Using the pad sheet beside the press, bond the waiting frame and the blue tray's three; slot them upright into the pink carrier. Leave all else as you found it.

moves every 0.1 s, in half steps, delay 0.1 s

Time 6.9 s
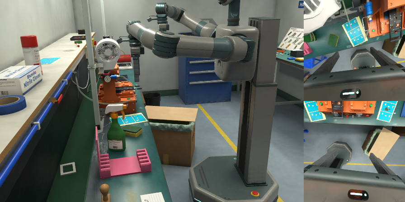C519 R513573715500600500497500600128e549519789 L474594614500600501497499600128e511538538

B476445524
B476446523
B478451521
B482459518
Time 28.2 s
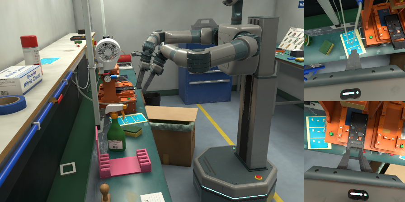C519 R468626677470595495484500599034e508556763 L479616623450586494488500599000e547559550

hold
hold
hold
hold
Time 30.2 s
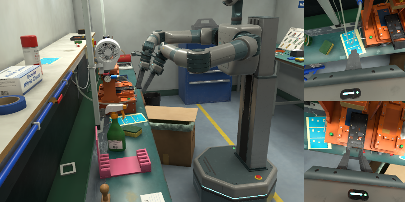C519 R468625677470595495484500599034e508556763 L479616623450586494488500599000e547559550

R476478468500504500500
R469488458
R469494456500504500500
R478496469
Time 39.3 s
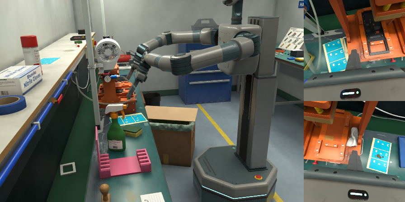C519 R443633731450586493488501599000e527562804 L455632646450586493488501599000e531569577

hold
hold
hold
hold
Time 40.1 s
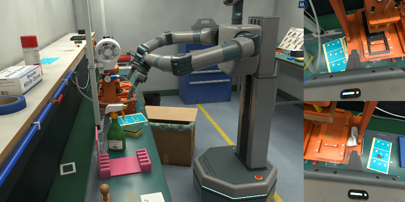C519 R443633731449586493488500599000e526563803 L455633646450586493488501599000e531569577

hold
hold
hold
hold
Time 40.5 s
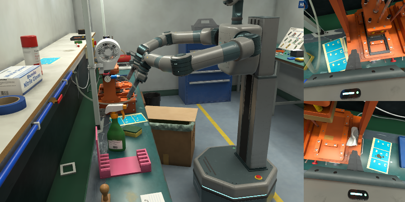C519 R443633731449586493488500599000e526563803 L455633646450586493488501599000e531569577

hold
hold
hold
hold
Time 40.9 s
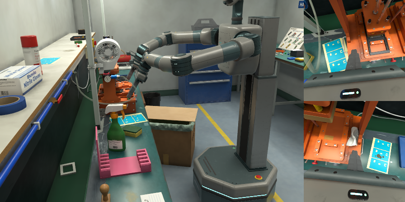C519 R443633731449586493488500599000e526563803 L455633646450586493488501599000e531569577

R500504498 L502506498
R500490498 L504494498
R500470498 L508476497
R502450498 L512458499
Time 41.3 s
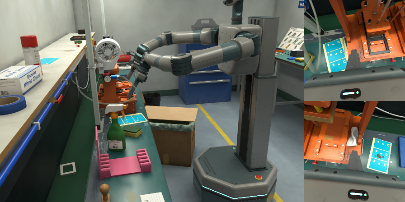C519 R443632731450586493488500599000e526563803 L455632646450586493488501599000e531569577

R504434498 L514440499
R517418491496500500500 L516430505
R533414482490500499510 L517430513502500496510e493460509
R562420464480500497508 L505438538501498490509e479460542
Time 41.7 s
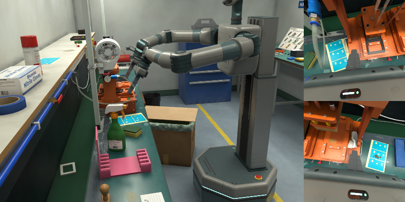C519 R444623730450586492488502599000e527559804 L457624646450586493487501599000e531565576

R587428446470500496506 L492452567503498482516e467460574
R608434435462500495500e535490544 L480468592502498476500
R617436428457498493506e539496547 L475478602504500472504
R621436426455498493500e539498543 L476486590504500476500
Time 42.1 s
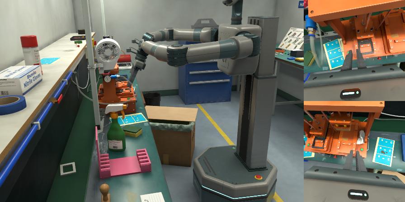C519 R457611722451585479488518598018e531556809 L455617657459591494487501599020e527559585

R623436426455498493505e539502541 L483492569503500482500
R625436423455500493500e537504538 L491496541501500490500
R625434423455500493505e534506534
R621436426455498493500e532508532 L500498504502500498500
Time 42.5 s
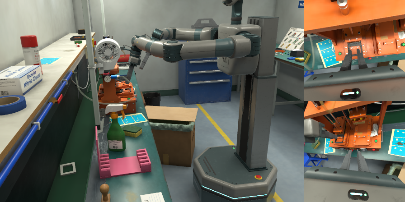C519 R475601711454579459489541591028e537555816 L452616668469595495487501599020e522556601

R615440428457498493500e528510524
R596450439464498494500e521508521
R575460453472498496500e513508509
R548474471
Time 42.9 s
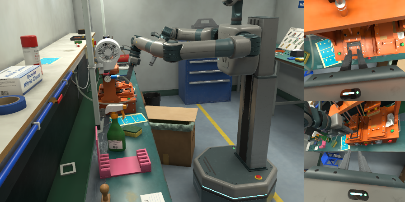C519 R492592700456569442490560579028e542556820 L452616668470595496487500599020e522556602

R525486484492498499503
hold
hold
hold
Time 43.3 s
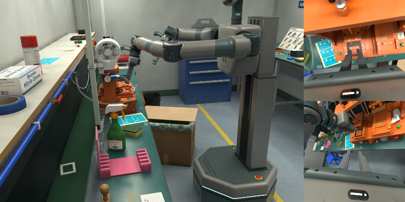C519 R497590698457566438490564576031e543556821 L452616668470595496487500599020e522556602

hold
hold
hold
hold
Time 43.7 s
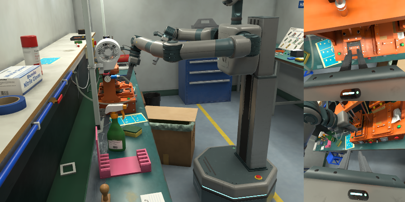C519 R497590698457566438490564576031e543556821 L452616668470595496487500599020e522556602

R504498496 L502498496
hold
hold
hold
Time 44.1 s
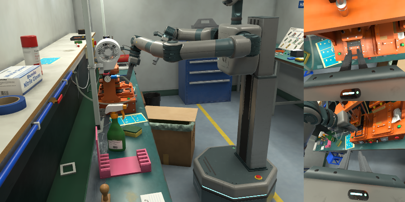C519 R497590697457566438490564576031e543556821 L452616668470595496487500599020e522556601

hold
hold
hold
hold
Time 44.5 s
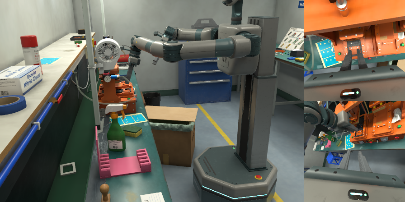C519 R497590697457566438490564576031e543556821 L452616668470595496487500599020e522556601

hold
hold
hold
L502512500
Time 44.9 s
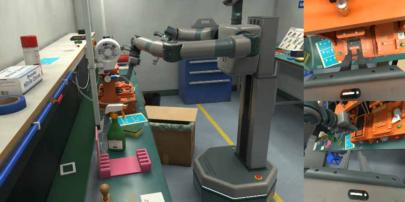C519 R497590697457566438490564576031e542556821 L452616668470595496487500599020e522556601

L502526500
L502542500
L502548502500500502500
L502544502
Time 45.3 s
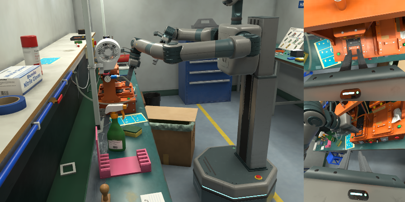C519 R497590697457566438490564576031e542556821 L452620668470595496487500599020e522559602

L502536500
L502528498
L502522498
L502514498
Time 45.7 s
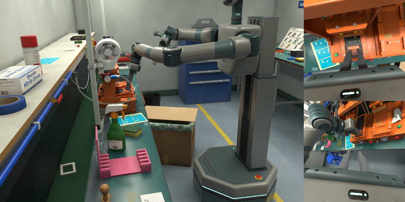C519 R497590697457566438490564576031e542556821 L452626668469595496487500599020e522563602

hold
hold
L502500498500500500522
hold
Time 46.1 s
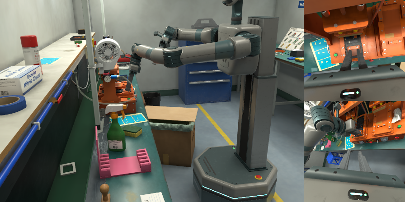C519 R497590697457566438490564576031e542556821 L452628668469595496487500599022e522564602

hold
hold
hold
hold
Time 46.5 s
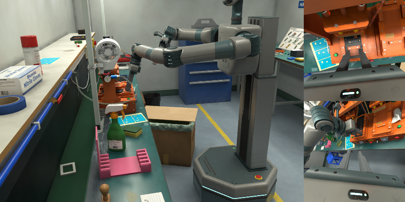C519 R497590697457566438490564576031e542556821 L452628668469595495487500599035e522564602

hold
hold
hold
hold
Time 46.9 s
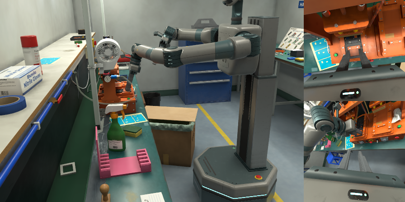C519 R497590697457566438490564576031e543556821 L452628668469595495487500599035e522564602

hold
hold
hold
hold
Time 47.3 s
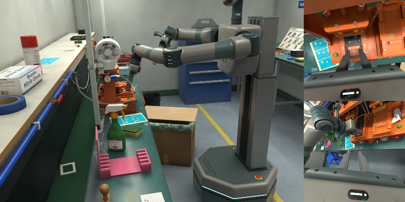C519 R497590697457566438490564576031e543556821 L452628668469595495487500599035e522564602

hold
hold
hold
hold
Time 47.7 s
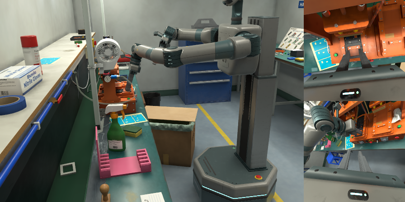C519 R497590697457566438490564576031e543556821 L452628668469595495487500599035e522564602

hold
hold
hold
hold
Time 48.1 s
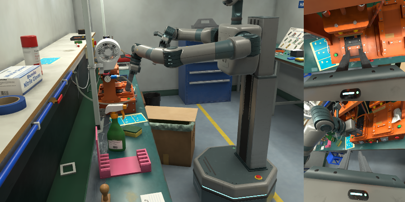C519 R497590697457566438490564576031e542556821 L452628668469595495487500599035e522564602

hold
hold
hold
hold
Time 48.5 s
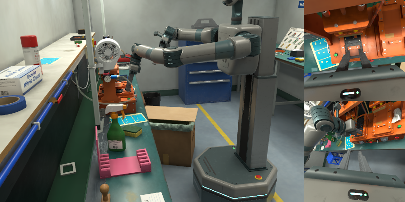C519 R497590697457566438490564576031e542556821 L452628668469595495487500599035e522564602

hold
hold
hold
hold
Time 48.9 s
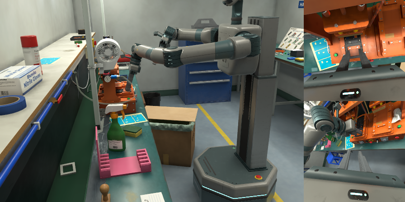C519 R497590697457566438490564576031e542556821 L452628668469595495487500599035e522564602

hold
hold
hold
hold
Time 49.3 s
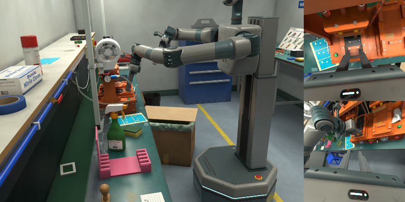C519 R497590697457566438490564576031e543556821 L452628668469595495487500599035e522564602

hold
hold
hold
hold
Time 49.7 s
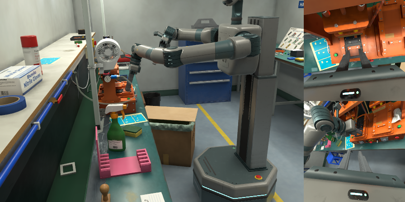C519 R497590697457566438490564576031e543556821 L452628668469595495487500599035e522564602

hold
hold
hold
hold
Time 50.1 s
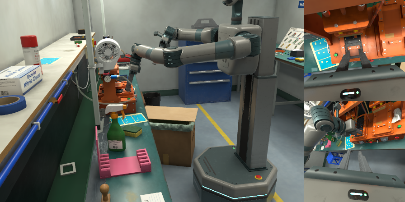C519 R497590697457566438490564576031e543556821 L452628668469595495487500599035e522564602

hold
hold
hold
hold
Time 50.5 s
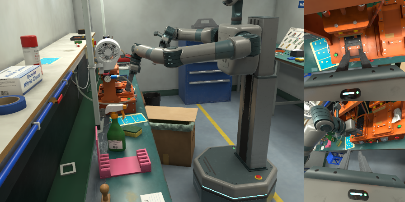C519 R497590697457566438490564576031e543556821 L452628668469595495487500599035e522564602

hold
hold
hold
hold
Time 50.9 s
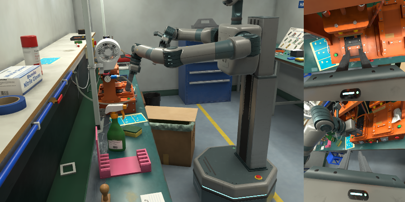C519 R497590697457566438490564576031e543556821 L452628668469595495487500599035e522564602

hold
hold
L504498500
L504488500
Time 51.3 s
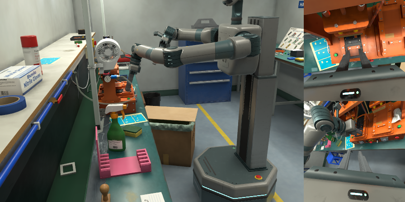C519 R497590697457566438490564576031e543556821 L452628668469595495487500599035e522564602

L506474502
L524464502
R504498498 L548460505
L573464507
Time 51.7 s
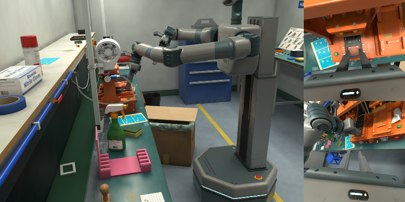C519 R497590697457566438490564576031e543556821 L453625669469595496487500599035e522563601

L589472510502500500500e506490470
L599478513508500499500e509494459
L603480517516500501500
L603482517526500502500
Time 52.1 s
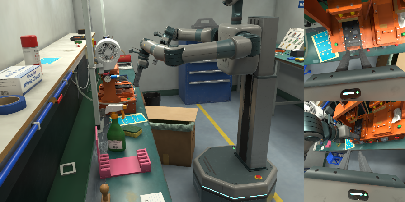C519 R497590697457566438490564576031e542556821 L467620671468595497487498599035e523561596

L600482519536500504500
L591484518544500505500
R502498496 L583484518550500505500
R497506490 L577484519552500504500
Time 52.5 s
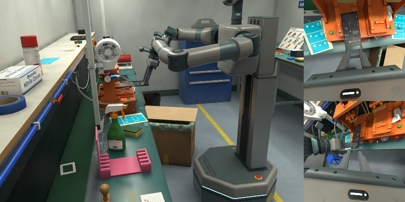C519 R497590697457566438490564576031e542557821 L482618674466593516487479597035e527565584

R493514484 L573484519552502504500
R489520479 L571482519551502507500
R486524475 L571482517551500507500
R484524473 L571480517553500506500e569572425
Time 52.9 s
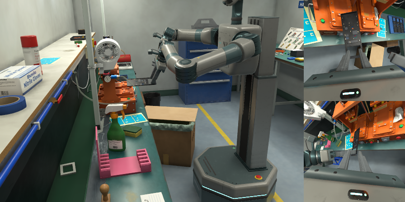C519 R495592695457566438490564576031e541558820 L493615677463583541489452587035e535575570

R484524473 L571480515553500506500
R484524475 L565480514549502507500
R488522477 L559482512540502505500
R493516482 L541486507528502504500
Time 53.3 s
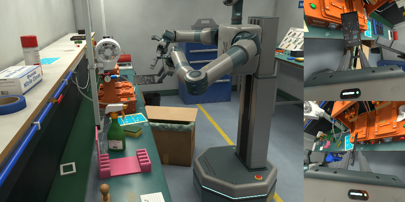C519 R492597691458566438490564576031e537560816 L504612679460568562491430571032e546587559

L522492505
hold
hold
hold
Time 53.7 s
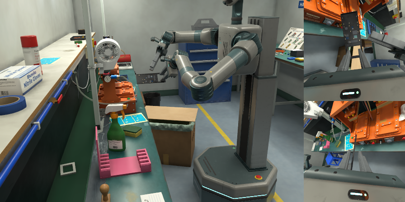C519 R491598689457566438490564576031e535562814 L507611680460561568492424564032e552593555

hold
hold
hold
L502500502
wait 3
